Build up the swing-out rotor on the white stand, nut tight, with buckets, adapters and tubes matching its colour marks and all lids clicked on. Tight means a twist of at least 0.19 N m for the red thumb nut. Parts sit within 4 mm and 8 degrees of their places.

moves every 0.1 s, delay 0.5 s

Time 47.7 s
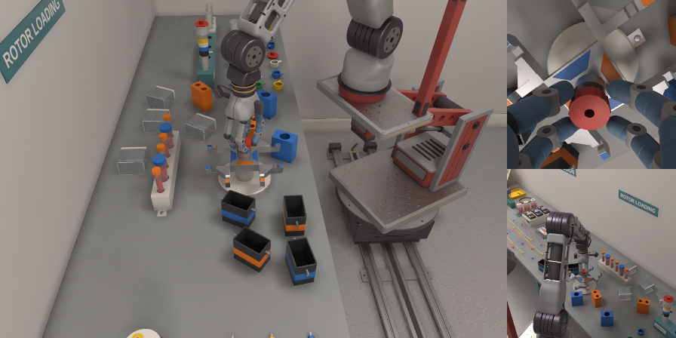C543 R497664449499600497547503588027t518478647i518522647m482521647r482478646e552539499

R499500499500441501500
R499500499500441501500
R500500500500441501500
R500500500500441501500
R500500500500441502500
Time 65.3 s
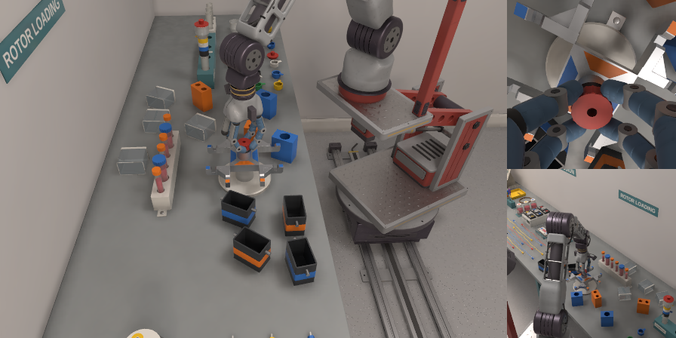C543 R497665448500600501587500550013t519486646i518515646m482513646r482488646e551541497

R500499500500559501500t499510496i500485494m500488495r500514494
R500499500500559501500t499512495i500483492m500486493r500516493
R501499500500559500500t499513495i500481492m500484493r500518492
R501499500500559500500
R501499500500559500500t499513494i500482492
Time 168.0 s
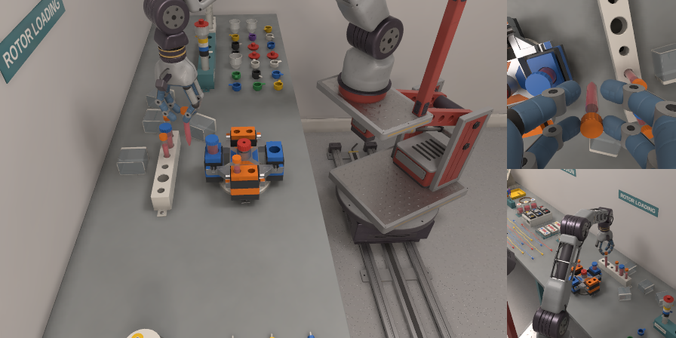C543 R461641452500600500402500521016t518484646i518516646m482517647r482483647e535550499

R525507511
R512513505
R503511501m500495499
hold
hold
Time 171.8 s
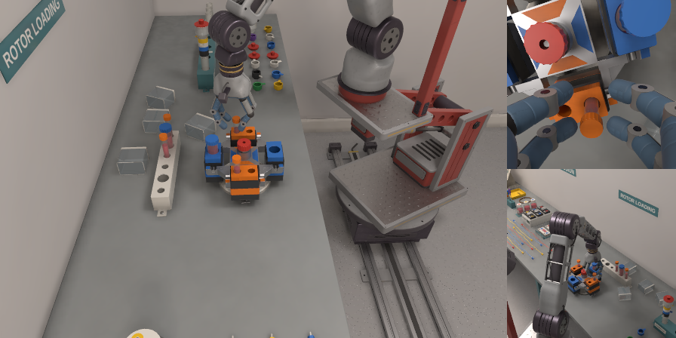C543 R490658464501600500402501521030t518477646i518523647m482522646r482478646e551537507

R444499489500472500500
R447503490500474501500
R452508491499477501500
R465513493499483501500
R481519496500491501500
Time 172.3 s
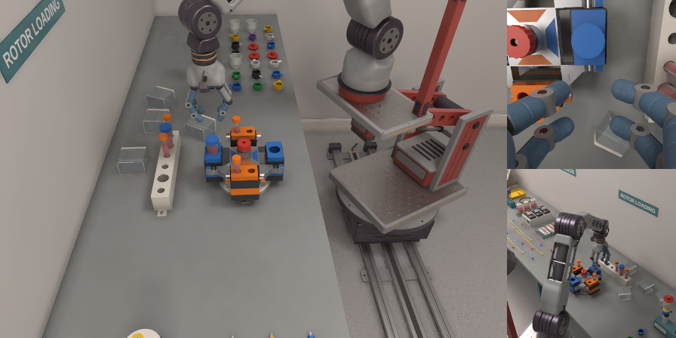C543 R472650461501600501401501490034t518475646i518525647m482525647r482476647e543542505

R493516499500496501500
R498508500500499500500
hold
hold
hold
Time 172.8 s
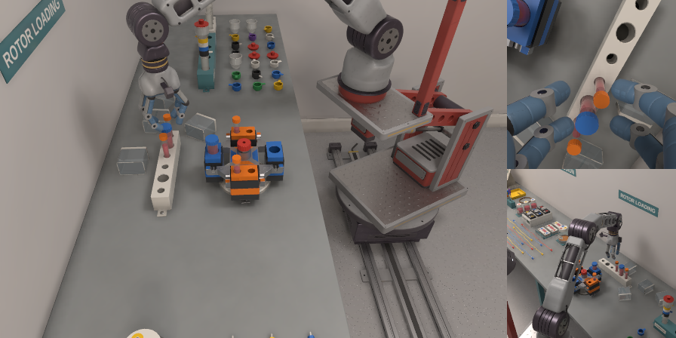C543 R446653456501600501414501448034t518475646i518525647m482525647r482475647e525560499

R501506500
R501513500t500501500i500498500m500498500r500502500
R500518500t500505500i500495500m500495500r500504500
R500519500r500504500
R500517500500501501500t500503499i500494498m500494498r500506498
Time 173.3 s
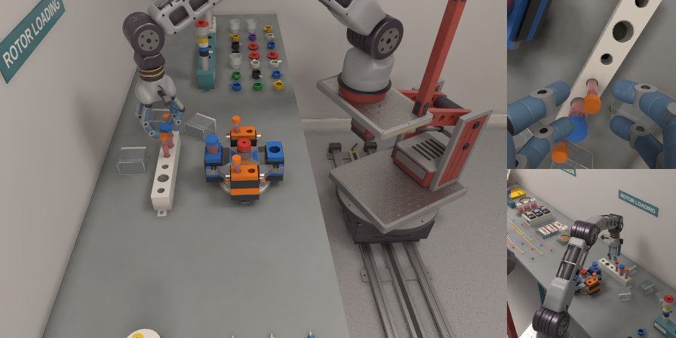C543 R444657456501600501416501446034t518475646i518525647m482525647r482475647e522562498

R501514500t500513496i500480493m500480493r500520493
R500508500t500503499i500496499m500496499r500504499
Rt500507498i500490497m500488496r500512496
Rt500494503i500510504m500505502r500496502
Rt500496502i500505503m500504502
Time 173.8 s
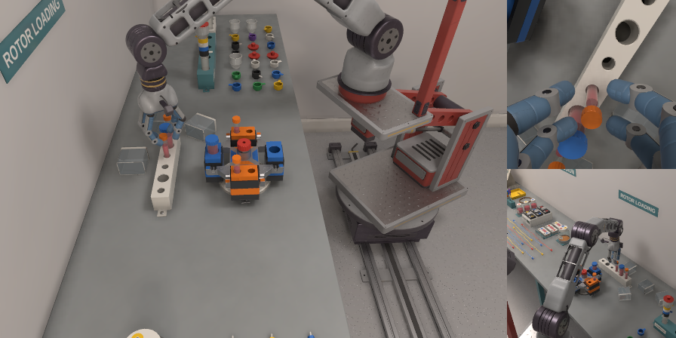C543 R444665456501600501416501446026t518479646i518521647m482520647r482479646e521564497

Rt500498501i500503502m500499500r500500501
Rt500510497i500486495m500485495r500515495
Rt500520491i500472486m500471486r500529486
Rt500498501i500502501m500501501r500501500
Ri500513505m500501501r500500501
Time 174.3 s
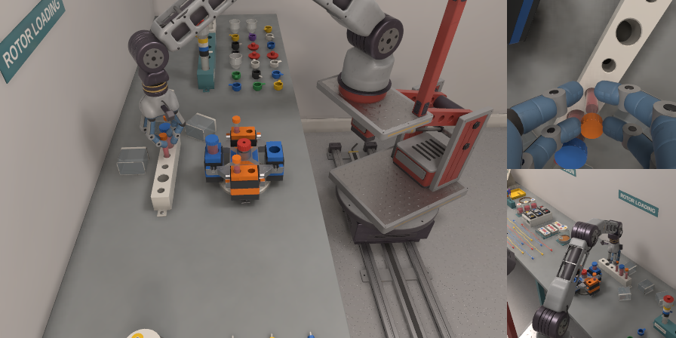C543 R444667456500600501416500446013t518484646i518513645m482518646r482482646e521565497

Rm500500501
Rr500501501
hold
Rm500498500r500502500
hold
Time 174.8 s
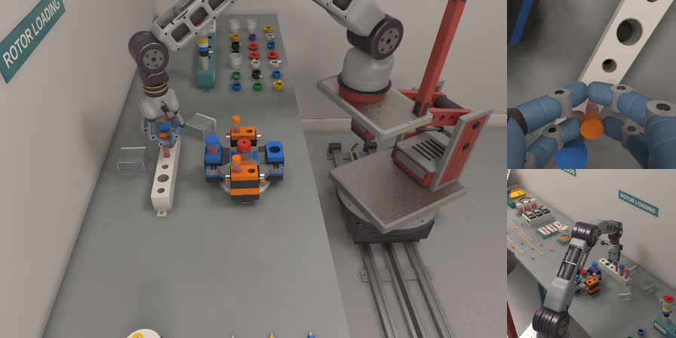C543 R444667456500600501416500446001t518489644i518506643m482517646r482483646e520565497

R500498500m500497500r500503499
R501489500
R500478500
R500465500m500497499
R500456500r500504498
R500451500
R500452500m500496498
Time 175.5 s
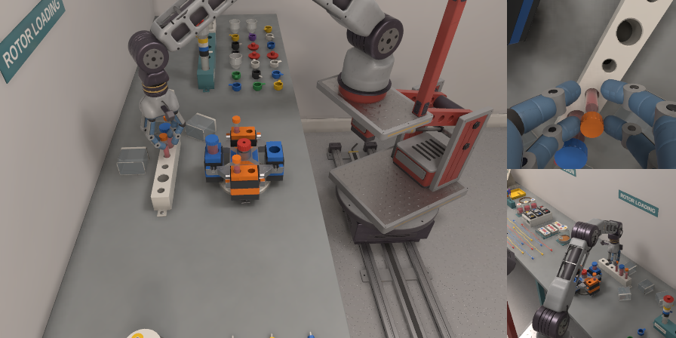C543 R444667456500600501416500446016t518484646i518516646m482517647r482483647e521565497

R503452501500499499500
R507452501r500504499
R519458503500497500500
R534464506500496500500
R546474508500495500500
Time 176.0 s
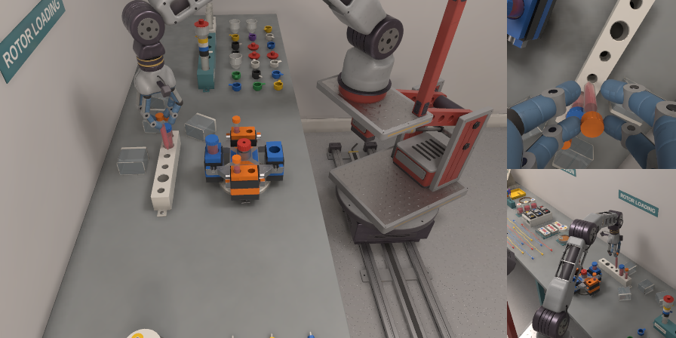C543 R444648456500600501416500446016t518484646i518516646m482517648r482483647e525559499

R552484509500494500500m500495498
R556492510500493500500r500505498
R558497511500492500500
R557502510500493499500
R554506510500494499500m500495499
